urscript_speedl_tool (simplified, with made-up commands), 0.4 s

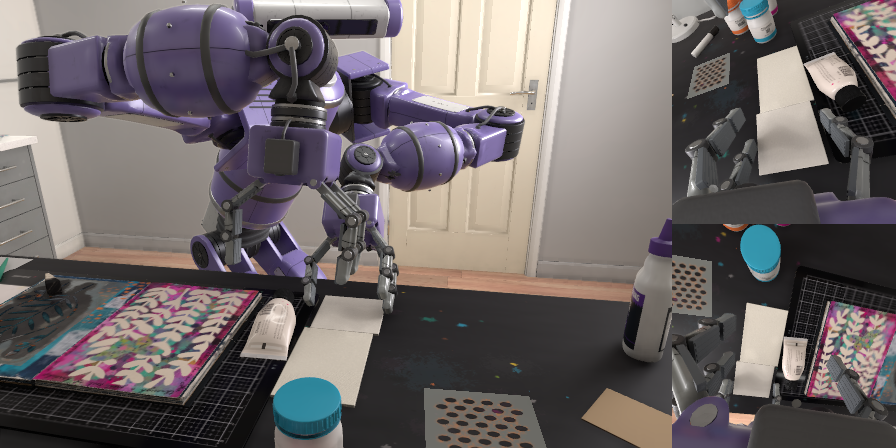R -62 243 523, -10 97 -22, -97 -5 23, 128. L 8 348 650, -12 61 -78, -97 8 21, 103. Camera 381, -1 34 94, 100 2 0

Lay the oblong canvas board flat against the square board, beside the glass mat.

right: speedl(in_tool([0.004, 0.023, -0.006, 0.00, 0.00, 0.00]), a=5)
right: rq_move(0)
left: speedl(in_tool([0.007, 0.010, 0.000, 0.00, 0.00, 0.00]), a=5)
left: rq_move(50)
